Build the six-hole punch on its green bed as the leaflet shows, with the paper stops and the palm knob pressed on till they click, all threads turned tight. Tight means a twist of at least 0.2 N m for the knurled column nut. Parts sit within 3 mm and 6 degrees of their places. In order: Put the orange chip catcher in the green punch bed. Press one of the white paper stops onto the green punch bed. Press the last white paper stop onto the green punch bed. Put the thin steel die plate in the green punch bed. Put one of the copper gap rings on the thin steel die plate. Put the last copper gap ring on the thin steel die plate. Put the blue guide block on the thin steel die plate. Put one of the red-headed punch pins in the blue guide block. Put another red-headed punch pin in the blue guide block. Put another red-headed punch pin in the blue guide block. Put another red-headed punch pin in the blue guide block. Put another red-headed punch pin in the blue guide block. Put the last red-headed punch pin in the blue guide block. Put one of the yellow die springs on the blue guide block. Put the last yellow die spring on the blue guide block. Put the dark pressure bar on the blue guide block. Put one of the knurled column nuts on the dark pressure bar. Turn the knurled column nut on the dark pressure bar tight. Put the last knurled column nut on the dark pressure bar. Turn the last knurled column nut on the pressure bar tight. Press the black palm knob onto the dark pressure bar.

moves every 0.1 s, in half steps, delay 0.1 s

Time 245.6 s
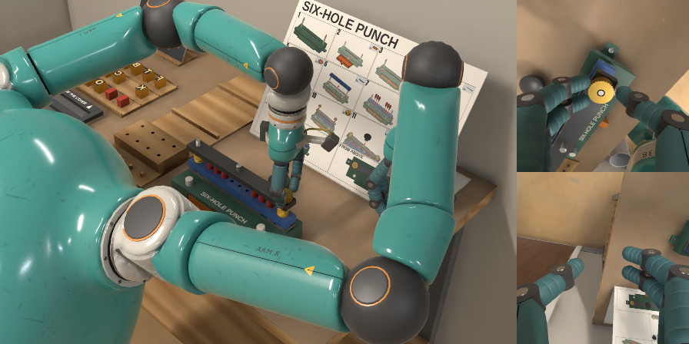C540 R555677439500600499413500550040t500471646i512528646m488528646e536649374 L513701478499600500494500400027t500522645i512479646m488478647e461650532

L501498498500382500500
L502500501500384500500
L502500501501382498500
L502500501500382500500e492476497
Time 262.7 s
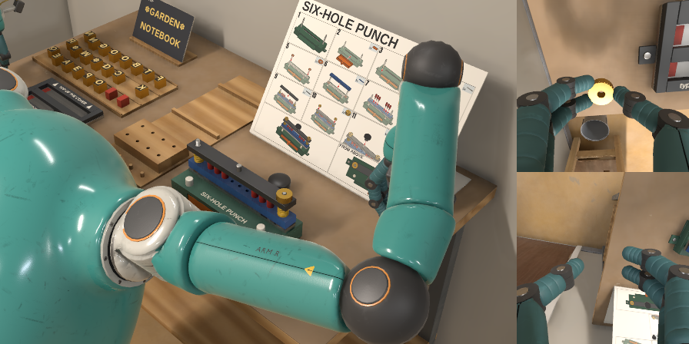C540 R555677439500600499413500550040t500471646i512528646m488528646e536649374 L356713600500600500566500425019t500519645i512483646m488482646e322643534

L583476441500448500500m500508498e504492498
L585484438498444499500i500506498e507492505
L588486435498442499500e510494514
L588488435498442499500e514494522
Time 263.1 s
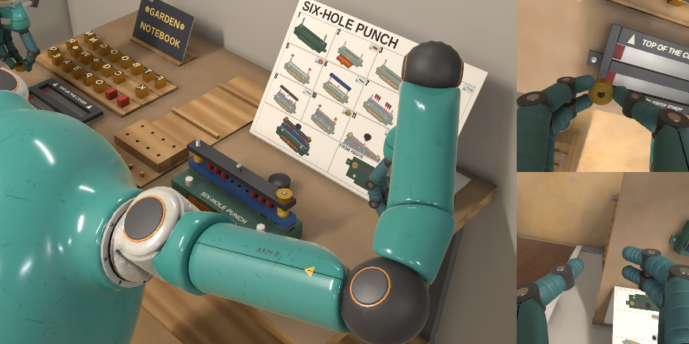C540 R555677439500600499413500550040t500471646i512528646m488528646e536649374 L375706586499600500591501459018t500518645i512483646m488482647e323641534

L588490435498442499500e520496531
L589490436498440499500e524500542
L588488437500440500500e531506554
L587488436500442500500e540514565
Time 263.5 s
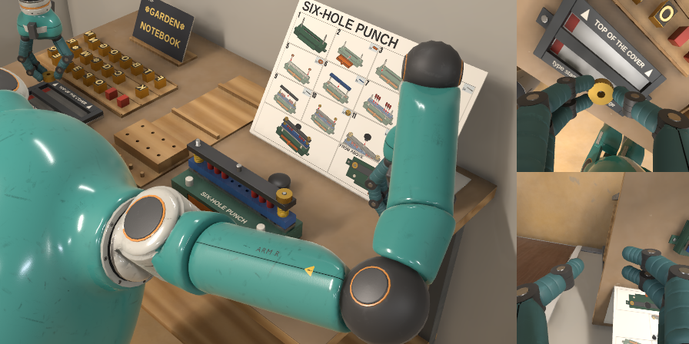C540 R555677439500600499413501550040t500471646i512528646m488528646e536649374 L392704573499600500600501495018t500518645i512483646m488482647e326640540

L588488435498442499500
L589488436498440499500
L589490436498440499500
L588490437498440499500
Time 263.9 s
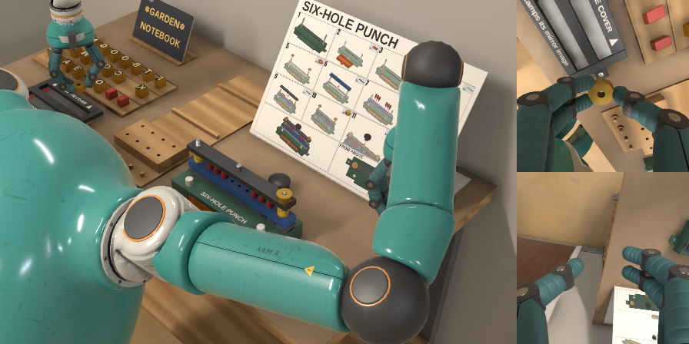C540 R555677439500600499413501550040t500471646i512528646m488528646e536649374 L411702560499600500593501537018t500518645i512483646m488482647e337645557

L587488436498440499500e624552588
L588488435500442500500e643538572
L591488434500442500500
L591488434500440500500
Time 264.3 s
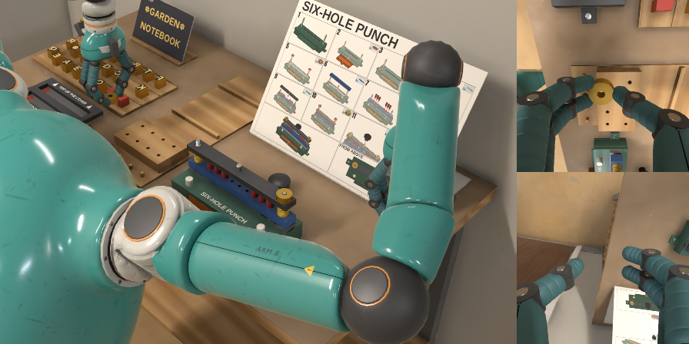C540 R555677439500600499413501550040t500471646i512528646m488528646e536649374 L433699544499600500565501576018t500518645i512483646m488482647e372657578

L588490435498442499500
L588490435498442499500
L588488435500442500500
L588488435501440498500
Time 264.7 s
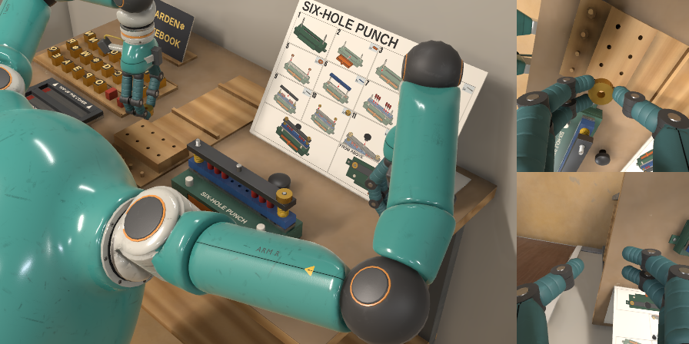C540 R555677439500600499413501550040t500471646i512528646m488528646e536649374 L452697531499600499527501596018t500518645i512483646m488482647e403656579

L584490437500444497500e600470465
L574496444498452499500e574458464
L560502457498460499500e556462466
L538510473500474497500
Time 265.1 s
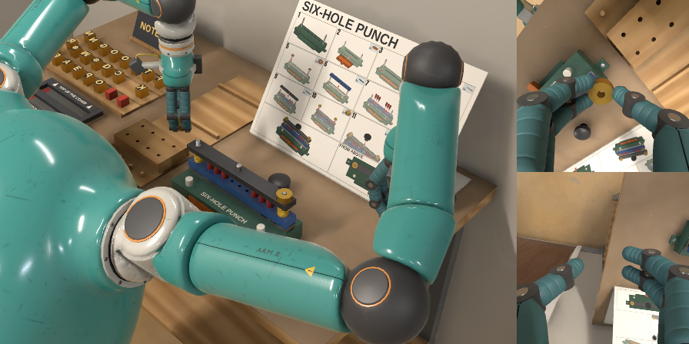C540 R556677439500600499413501550040t500471646i512528646m488528646e536649374 L467695520499600500493500600018t500518645i512483646m488482647e418650573

L515516489500488497500
L502512497t500493498i500505499
L500504500500500500500t500494498i500504499m500506498
hold
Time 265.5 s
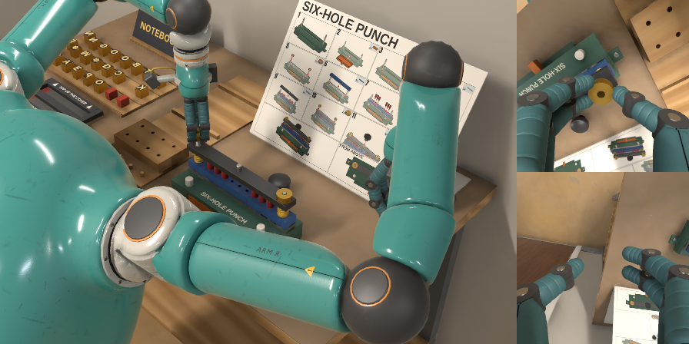C540 R555677439500600499413500550040t500471646i512528646m488528646e536649374 L473698516500600500481500598019t500519645i512483646m488483647e423648571

hold
L500500500
L500504500
L500506500
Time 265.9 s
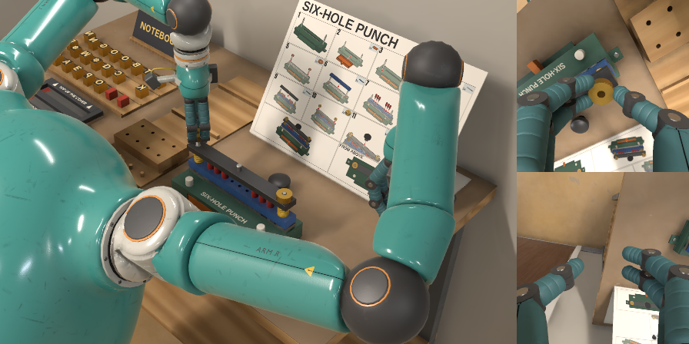C540 R555677439500600499413500550040t500471646i512528646m488528646e536649374 L473698516500600500481500598019t500519645i512483646m488482647e423648570

L500506500
L500506500
L502504501
L500502500
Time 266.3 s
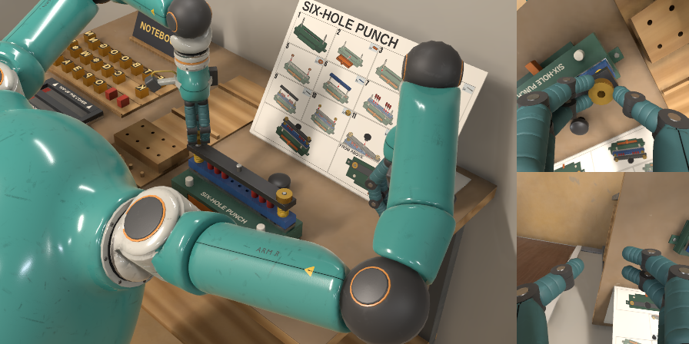C540 R555677439500600499413500550040t500471646i512528646m488528646e536649374 L473699516500600500481500598019t500519645i512483646m488482647e423649571

hold
L498502499
L501502498
L501504498
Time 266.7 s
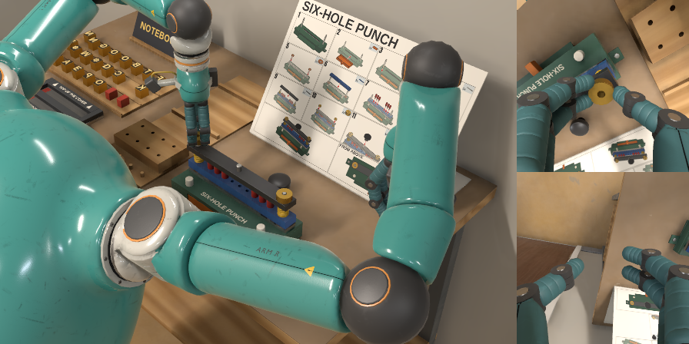C540 R555677439500600499413500550040t500471646i512528646m488528646e536649374 L473700516500600500481500598019t500519645i512483646m488482647e423649571

L500506500
L499510502
hold
L500500500
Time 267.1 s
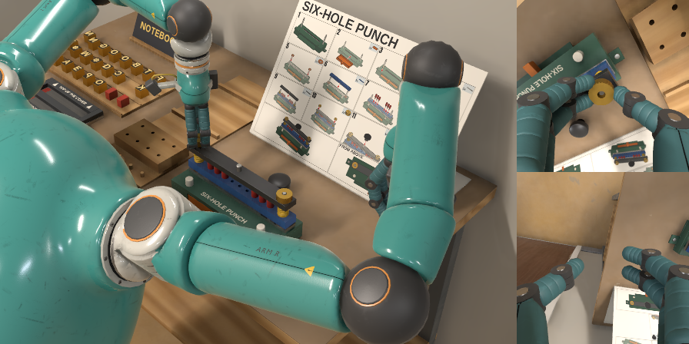C540 R555677439500600499413500550040t500471646i512528646m488528646e536649374 L473701516500600500481500598018t500519645i512484646m488483646e423650571

Lt500492498m500507498
hold
hold
Lt500492497i500505499
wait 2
L500500500500510500500t500489496i500507498m500509497
L500500500500526500500t500490496m500508497
L500502500500546500500
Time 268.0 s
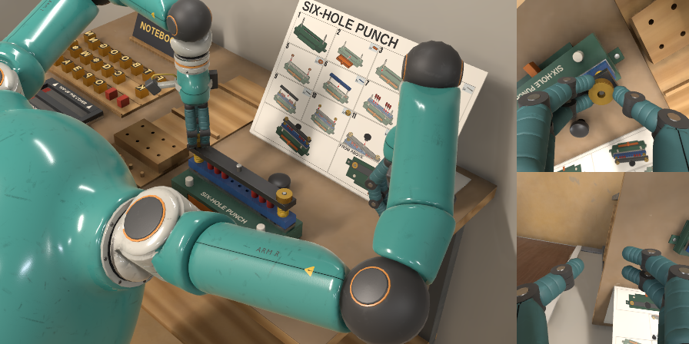C540 R555677439500600499413500550040t500471646i512528646m488528646e536649374 L473701516500600500486500599018t500518645i512484647m488483646e423651571

L500500500500568500500
L500500500502588501500
L501502498502604501500
L501500498500610500500
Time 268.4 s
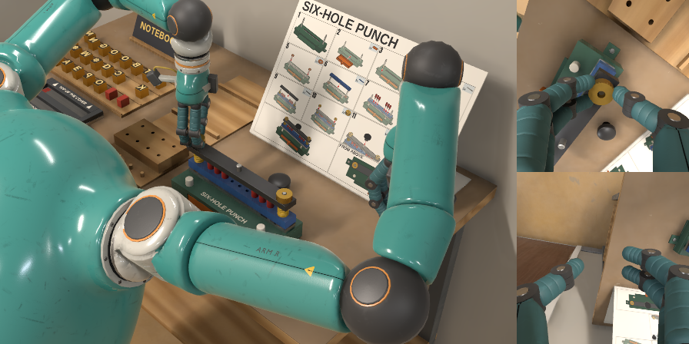C540 R556677439500600499413500550040t500471646i512528646m488528646e536649374 L473701516499600500540500592018t500518645i512484647m488483646e425655571

L500500500500614500500t500488496i500507497m500509497
L500500497500616500500t500487495i500508497m500510497e501500498
L500500497500616500500t500490497i500506498m500508498e500492497
L498500499500614500500t500489496
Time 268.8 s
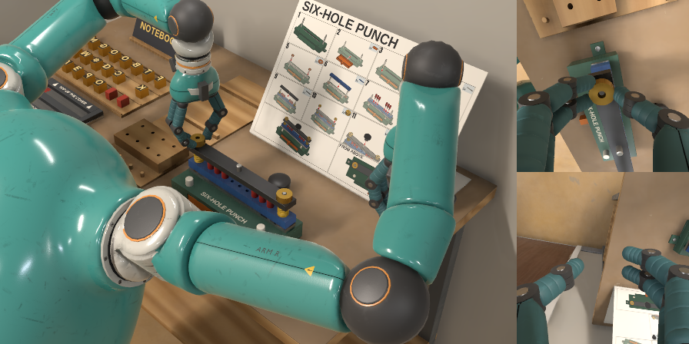C540 R556677439500600499413500550040t500471646i512528646m488528646e536648374 L473701516499600500595501531018t500519645i512484646m488483646e426656571

L498500499500614500500t500487495i500507497m500509497e498496499
L500500497500614500500t500485494i500508497m500510496e498490499
L498500499500614500500i500509497
L498500499500616500500t500485494e498496499
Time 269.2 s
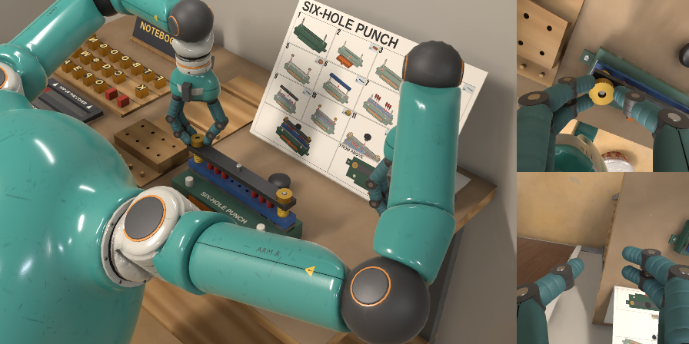C540 R556677439500600499413500550040t500471646i512528646m488528646e536649374 L473701516499600500591501460018t500519645i512484646m488484646e426656571

L497500498500614500500
L497500498500614500500e502506501
L497500500500614500500e498496499
L497500500500614500500e497496500
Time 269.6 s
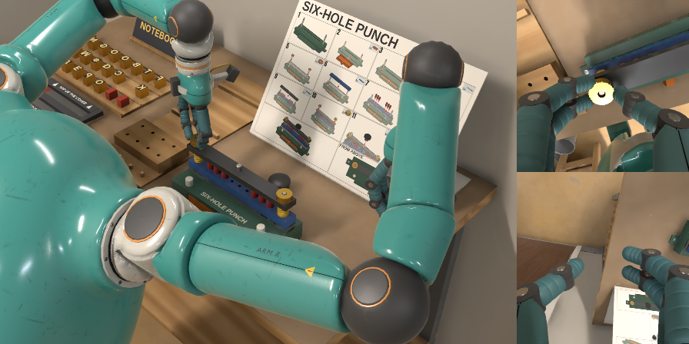C540 R556677439500600499413500550040t500471646i512528646m488528646e536649374 L473701515499600500530500404018t500519645i512484646m488483646e426657571

L497500500500614500500
L497500500500614500500e499500502
L496500502500614500500e496494502
L496500502500616500500
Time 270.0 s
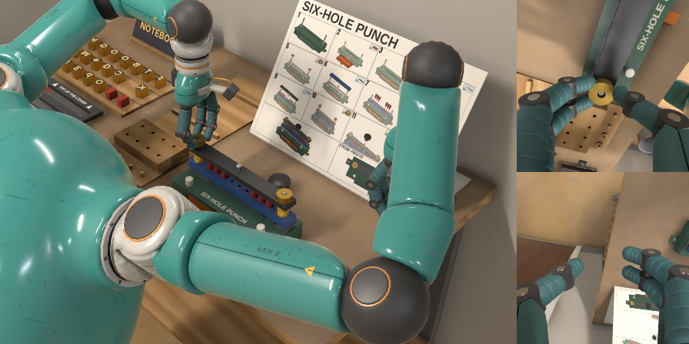C540 R556677439500600499413500550040t500471646i512528646m488528646e536648374 L473701515500600500439500421018t500518645i512484646m488483646e426656571

L498500503500614500500e499500502
L499500502500614500500e497494500
L499500502500612500500t500488496i500508497m500510497
L499500502500614500500t500487495i500509497m500511497e504516501
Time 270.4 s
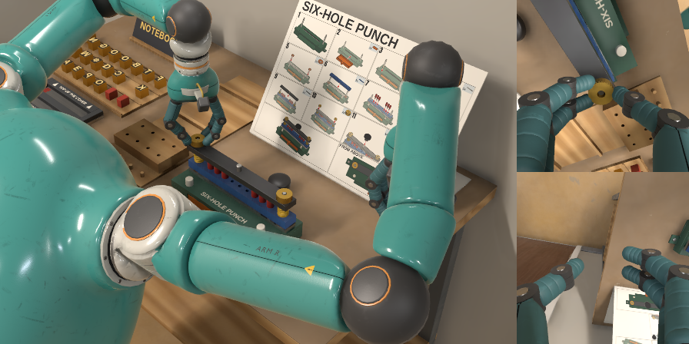C540 R555677439500600499413500550040t500471646i512528646m488528646e536648374 L473701515500600500402500482018t500518645i512484646m488483646e426657571

L500500503500614500500t500491497i500506498m500508498
L500500503502594501500
L500500500502564501500
L500502500500534500500
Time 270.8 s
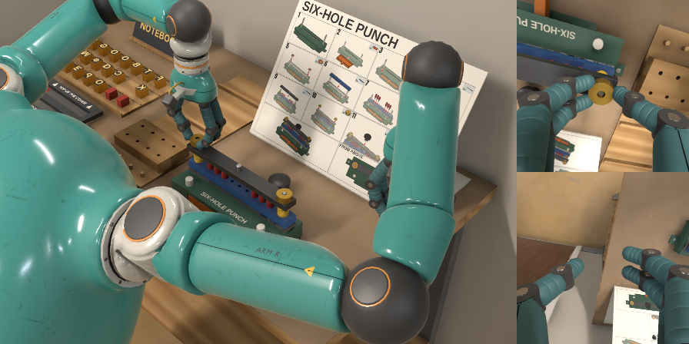C540 R555677439500600499413500550040t500471646i512528646m488528646e536649374 L473701516499600500422499562018t500518645i512483647m488483647e427661571

L500502500500514500500
hold
L500500500t500489496i500508497m500510497
Lm500509497
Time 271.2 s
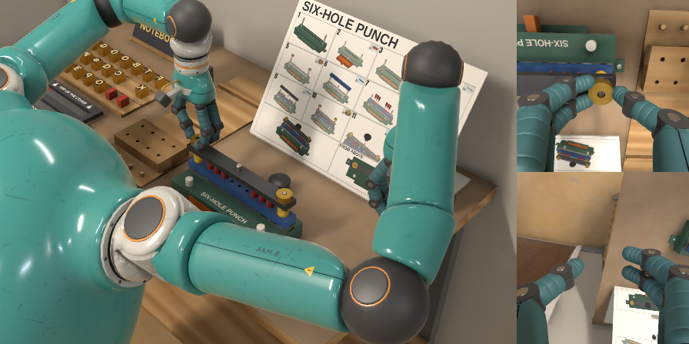C540 R555677439500600499413500550040t500471646i512528646m488528646e536649374 L473701516499600500429500570018t500518645i512484646m488483647e428662571

L500502500500496500500t500495498i500504499m500504499
L500502500500494500500t500501500i500499500m500499500
L502500501500480500500t500502500i500498500m500498500
L500500500500460500500t500503500i500497500m500497500
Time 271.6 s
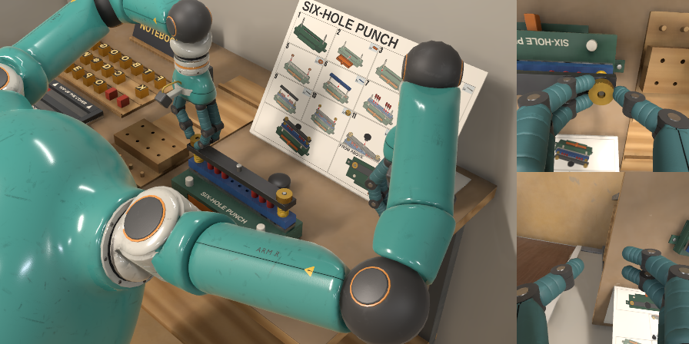C540 R555677439500600499413500550040t500471646i512528646m488528646e536649374 L473701516499600500427500568019t500519645i512484646m488482647e428662571

L500500500500434500500t500503500i500496500m500497500e490480503
L500500500500408500500t500502500i500497500
L500500500500392500500i500497500
L500500497500388500500
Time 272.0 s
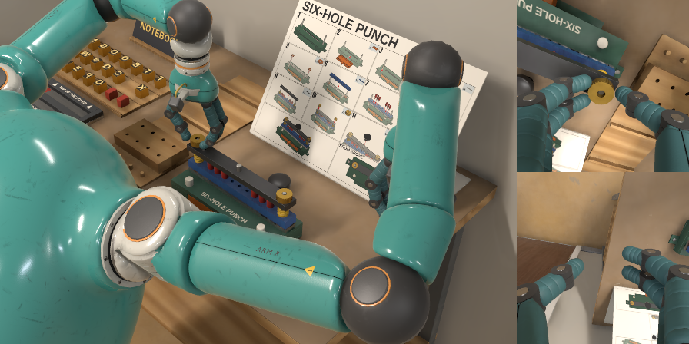C540 R555677439500600499413500550040t500471646i512528646m488528646e536649374 L473701516499600500402499518026t500522645i512479647m488478647e426658571

L500500497500388500500e490474500
L501500498498388499500
L500500500500386500500t500501500
L500500500500388500500
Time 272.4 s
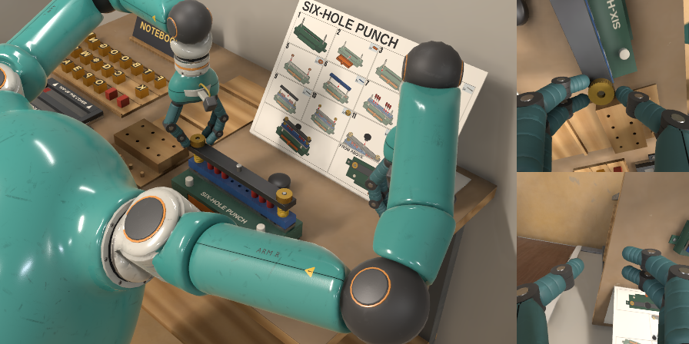C540 R555677439500600499413500550040t500471646i512528646m488528646e536649374 L473701515499600500415499448027t500522645i512478647m488478647e425654571

L501500498500388500500e492474497
L501500498500388500500
L502498501501388498500
L502500501500388500500
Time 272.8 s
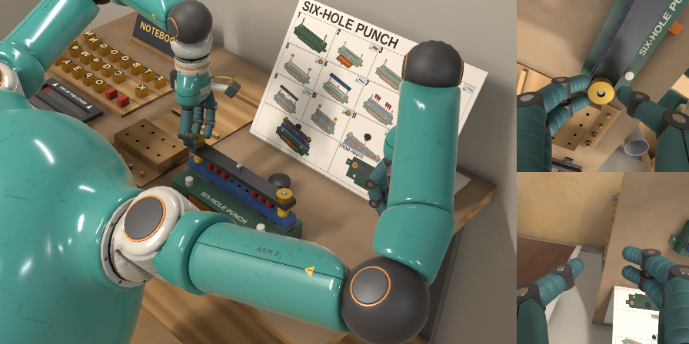C540 R555677439500600499413500550040t500471646i512528646m488528646e536649374 L473701515499600500480500402028t500523645i512478647m488478647e424649570

L502500501500388500500e492472494
L502500501500388500500
L502500501500388500500
L500500500500388500500
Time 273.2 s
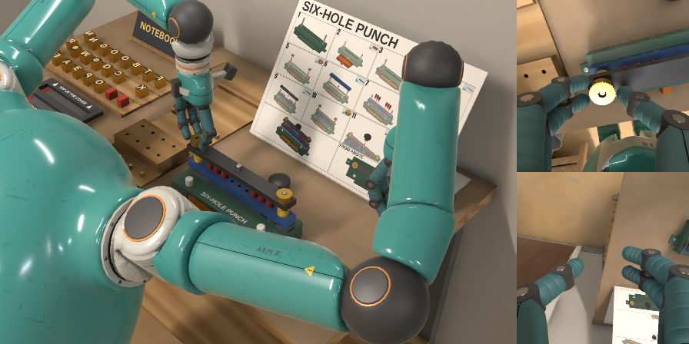C540 R555677439500600499413500550040t500471646i512528646m488528646e536649374 L473701515499600500567501426028t500523645i512478647m488478647e422643569

L500500500500388500500e490472493
L500500500500388500500
L500500503501390498500
L500500503500388500500
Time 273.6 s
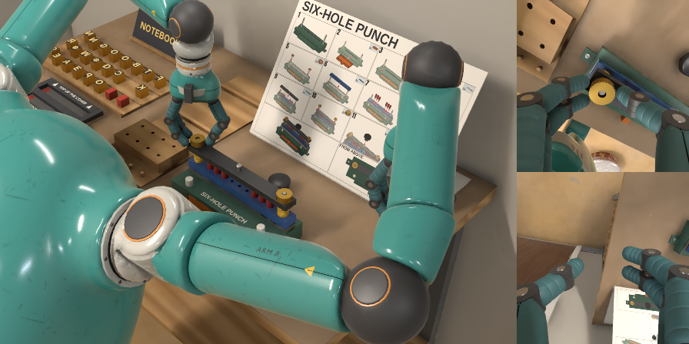C540 R555677439500600499413500550040t500471646i512528646m488528646e536649374 L473701515499600500599501490028t500523645i512478647m488478647e421639568

L499500502500388500500e493474490
L500498500500388500500
L500500500500390500500
L499500502500388500500e492472487
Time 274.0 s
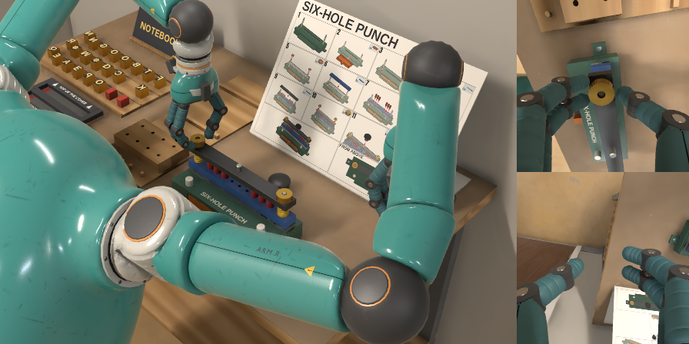C540 R555677439500600499413500550040t500471646i512528646m488528646e536649374 L473701516499600500568501574028t500523645i512478647m488478647e419633565

L499500502500388500500
L497500500500390500500
L498500499500388500500e492470484
L498500499500388500500
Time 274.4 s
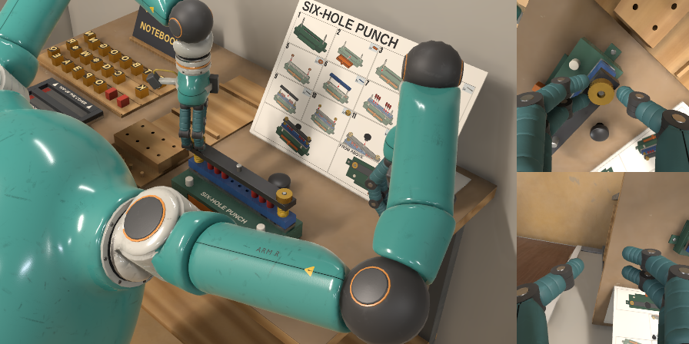C540 R555677439500600499413500550040t500471646i512528646m488528646e536649374 L473701516499600500502500600028t500523645i512478647m488478647e418628563

L498500499500408500500
L500500500500436500500e493478485
L500500500500466500500
L500500500500488500500
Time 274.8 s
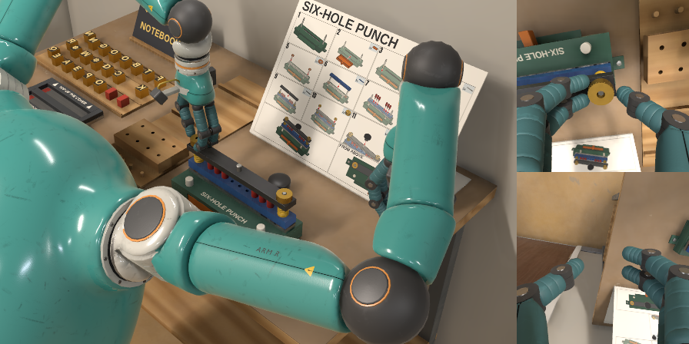C540 R555677439500600499413500550040t500471646i512528646m488528646e536649374 L473701516499600500439500579028t500523645i512478647m488478647e416622560

hold
L499500502500500500500
Lt500499500i500501500m500502500
L500500500500504500500t500495500i500505500m500506500
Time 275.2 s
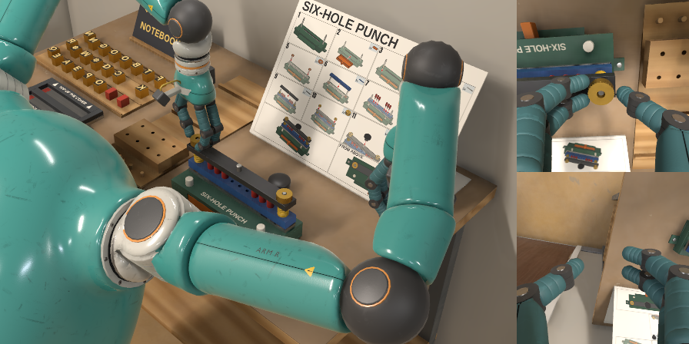C540 R555677439500600499413500550040t500471646i512528646m488528646e536649374 L473701516499600500435500576028t500523645i512478647m488478647e416622559

L500500500500510500500
L500500500500524500500t500495500i500505500m500506500
L500500500500542500500t500495500i500501500m500501499e501504506
L502500501500566500500t500496499i500503499m500504499
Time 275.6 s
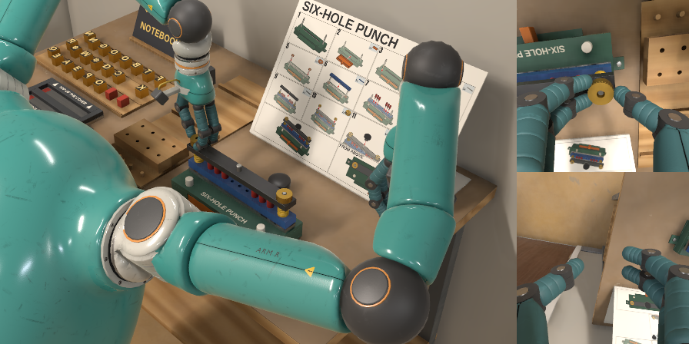C540 R556677439500600499413500550040t500471646i512528646m488528646e536649374 L473701516499600500442500581021t500519646i512481647m488482647e416622560

L502500501500592500500t500491496i500508497m500508497
L500500500500606500500t500487494i500512496m500513496
L500500500500612500500t500487494m500512495
L500500500500612500500t500486494i500512496m500513495e506524512
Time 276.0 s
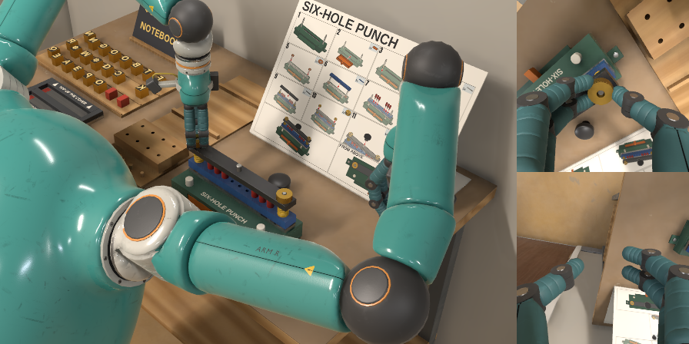C540 R556677439500600499413500550040t500471646i512528646m488528646e536649374 L473701516499600500500500600017t500517645i512483646m488484647e417627563

L500498500500612500500i500511496
L500498500501612498500m500512496
L500500500500612500500
L500500500500612500500e507520507
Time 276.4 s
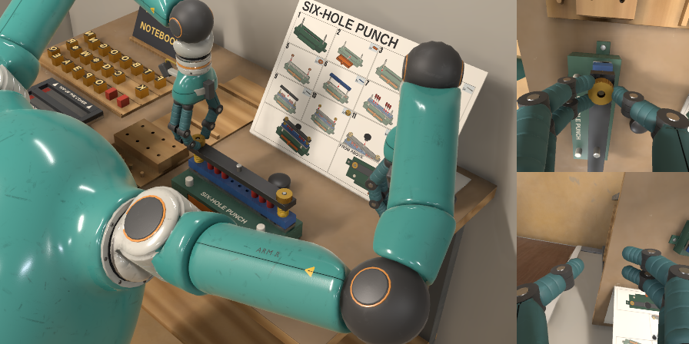C540 R556677439500600499413500550040t500471646i512528646m488528646e536649374 L473701516500600500580500560016t500517645i512484646m488484646e419634566

L500498500500612500500
L498498499501612498500
L498500499501612498500
L498500499500612500500e508522506
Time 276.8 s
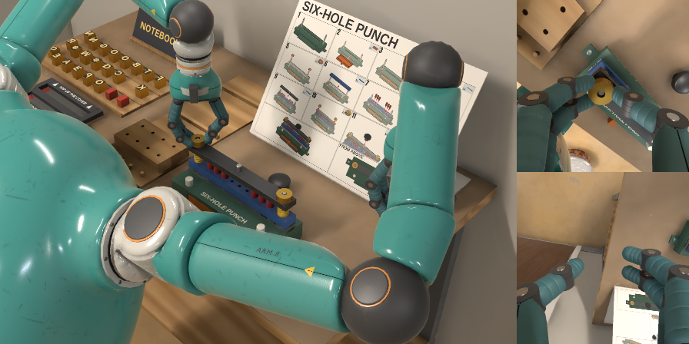C540 R556677439500600499413500550040t500471646i512528646m488528646e536649374 L473701515500600500598500481016t500517645i512484646m488484647e421639568

L498498499500612500500
L498498499500612500500
L498500499500612500500
L498500499500610500500e505516503
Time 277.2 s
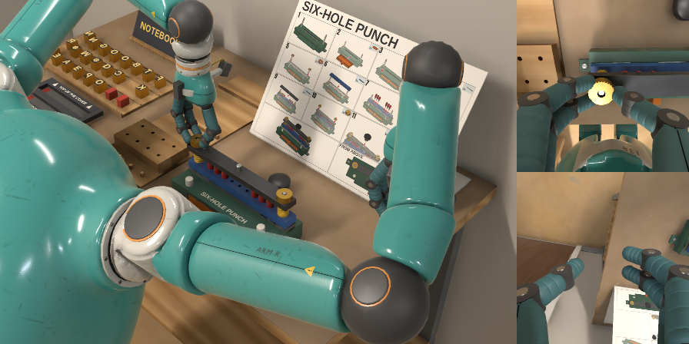C540 R556677439500600499413500550040t500471646i512528646m488528646e536649374 L473701515499600500561500421016t500517645i512484646m488485646e422643569

L497498500500612500500
L497498500500612500500
L497500500500612500500
L497500500500612500500e504520505
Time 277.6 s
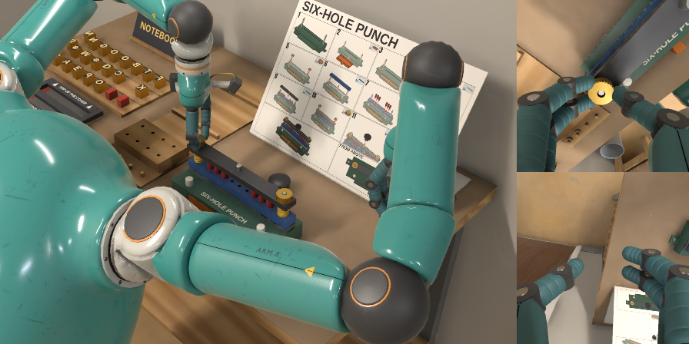C540 R556677439500600499413500550040t500471646i512528646m488528646e536649374 L473701515499600500473500404016t500517645i512484646m488485646e424650571

L497500500500612500500
L499498502500610500500
L499498502500612500500
L499500502500612500500e505522503
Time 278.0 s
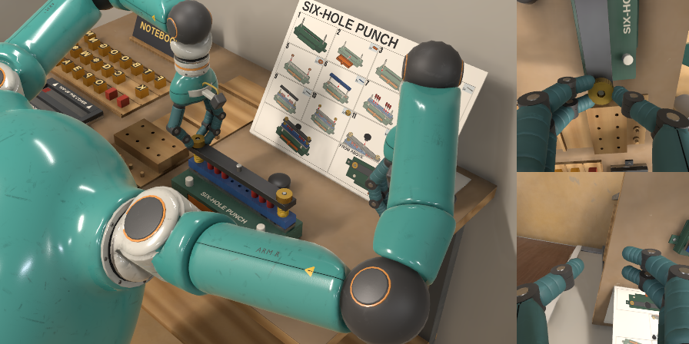C540 R556677439500600499413500550040t500471646i512528646m488528646e536649374 L473701515499600500411499455016t500517645i512484646m488485647e425655571

L499500502500612500500
L499498502500612500500
L499500502500610500500e503518502
L499500502500592500500
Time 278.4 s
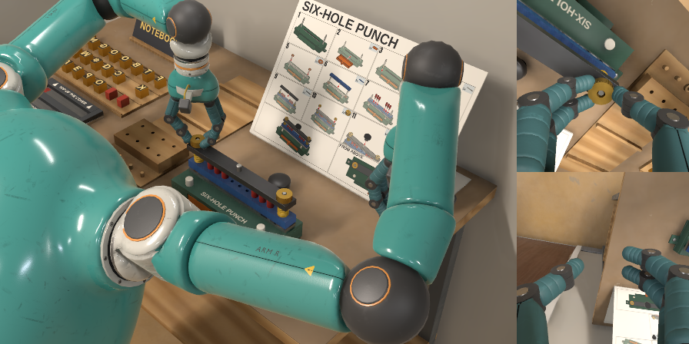C540 R556677439500600499413500550040t500471646i512528646m488528646e536649374 L473701516500600500403500526016t500517645i512484646m488484647e426659572

L499498502502564501500
L500500500502536501500
hold
hold
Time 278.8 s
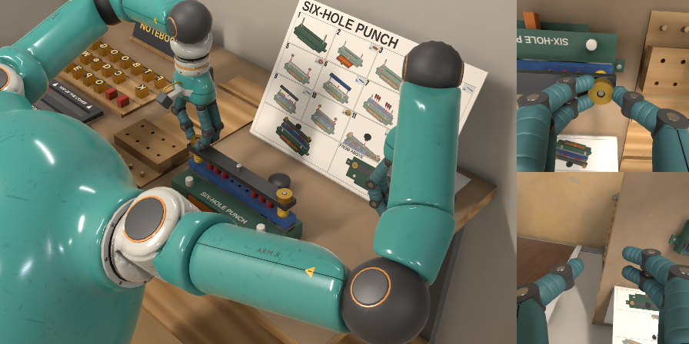C540 R556677439500600499413500550040t500471646i512528646m488528646e536649374 L473701516499600500428499569016t500517645i512484646m488484647e427661571

Lt500487495i500510497m500511496
L500498500500496500500t500494498i500505499m500505499
L500498500500490500500t500501500i500499500m500499500
L500498500500472500500t500502500i500498500m500498500
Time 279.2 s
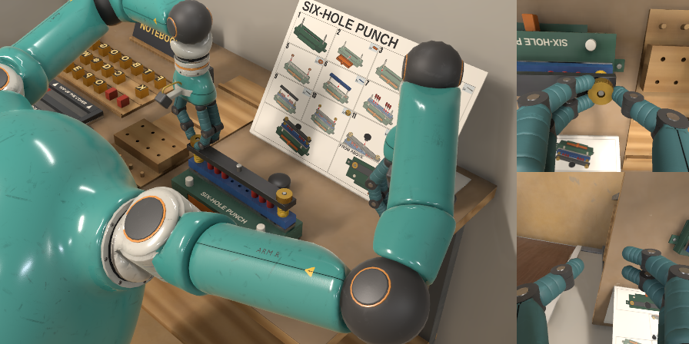C540 R556677439500600499413500550040t500471646i512528646m488528646e536649374 L473701516499600500428499569016t500517645i512484646m488484647e427661571

L498500499500450500500t500502500i500497500m500497500
L498500499500422500500t500503500i500497500m500497500e490480503
L500500500500400500500
L500500500500390500500i500498499
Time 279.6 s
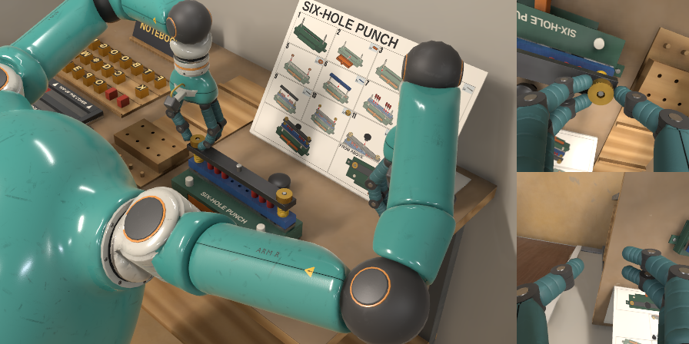C540 R555677439500600499413500550040t500471646i512528646m488528646e536649374 L473701516499600500408499539023t500520645i512480647m488481647e426659571

L501500498498388499500i500499500m500498500
L501500498498388499500t500501500i500499500e490478500
L501500498500388500500m500499499
L501500498500388500500
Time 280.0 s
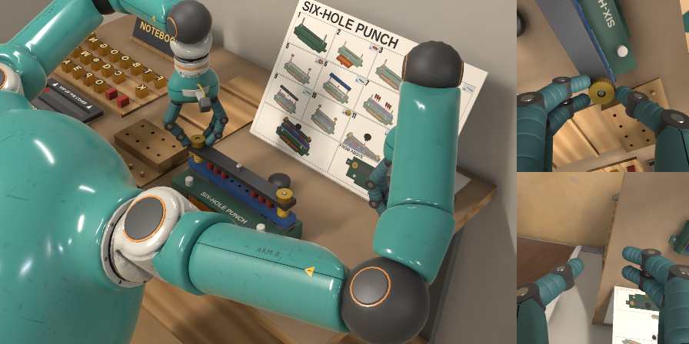C540 R555677439500600499413500550040t500471646i512528646m488528646e536649374 L473701515500600500414500449026t500522645i512479646m488478647e425653571

L501500498500388500500i500499500e492474497
L500500500500388500500
L500498500500390500500
L500500500500390500500e490474498
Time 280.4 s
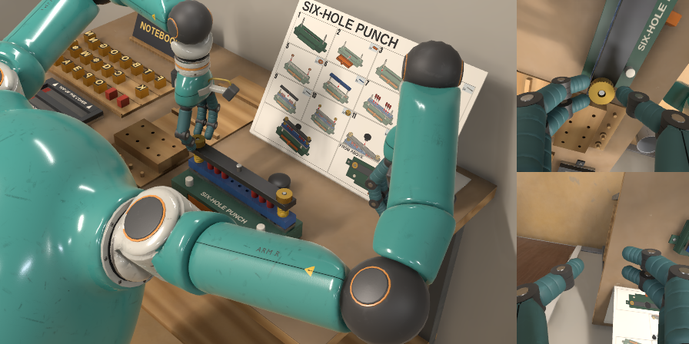C540 R555677439500600499413500550040t500471646i512528646m488528646e536649374 L473701515499600500469500405027t500523645i512478646m488479646e424649570

L502500501500388500500
L502500501500388500500
L503500500500386500500
L502500501501388498500e491470491
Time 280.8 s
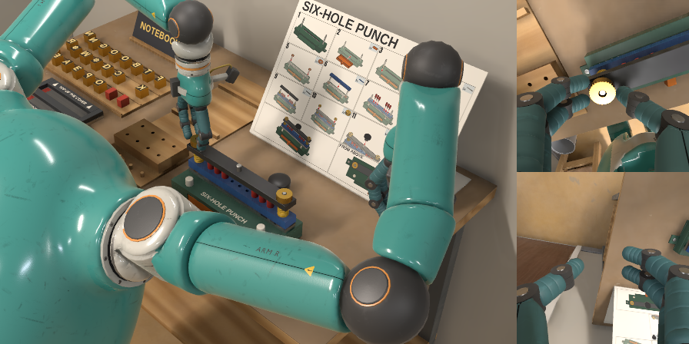C540 R555677439500600499413500550040t500471646i512528646m488528646e536649374 L473701515499600500558500418027t500523645i512478646m488478646e422643569

L500500500501388498500
L500498500500388500500
L500500503500388500500
L500500503500388500500e491474491
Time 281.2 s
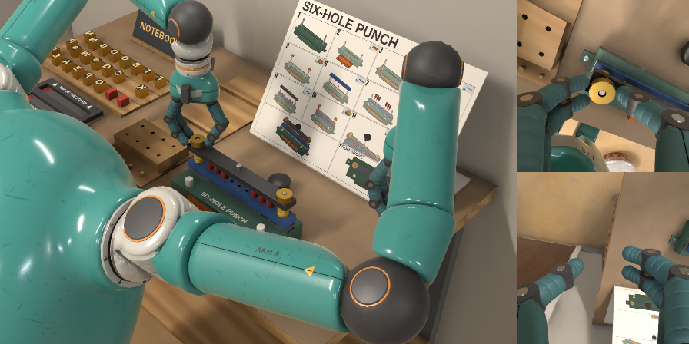C540 R555677439500600499413500550040t500471646i512528646m488528646e536649374 L473701516499600500599501488027t500523645i512478646m488478646e421638567

L499500502500388500500
L500498500498390499500
L499500502498388499500e488472489
L499500502500388500500
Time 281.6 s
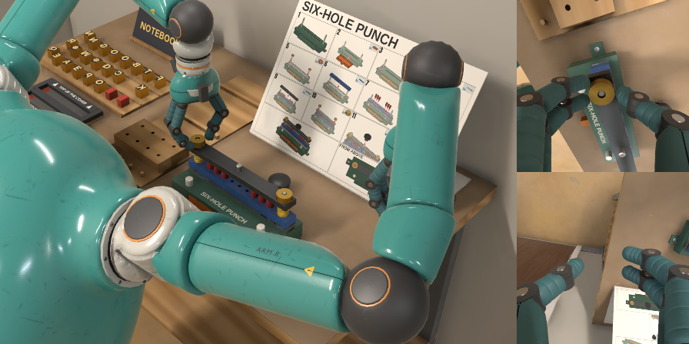C540 R555677439500600499413500550040t500471646i512528646m488528646e536649374 L473701516499600500582501557027t500523645i512478646m488478646e419634566

L500500500500386500500
L498500499500388500500
L497500500500388500500e493470483
L498500499500388500500
